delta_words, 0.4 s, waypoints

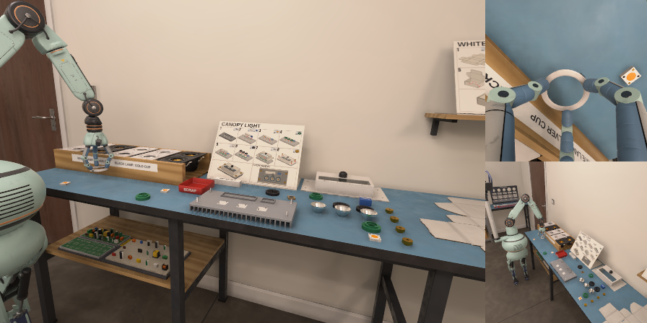R -634 284 1093, 0 100 0, -99 0 -11, 56, tips 0 -35 146, 30 18 146, -31 20 146. Base. Camera 1150, 1 22 98, 100 -3 0

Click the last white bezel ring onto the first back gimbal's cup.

R left 15 up 70 away 27 tipaway 0 close 15t500509499i492494498m509493498
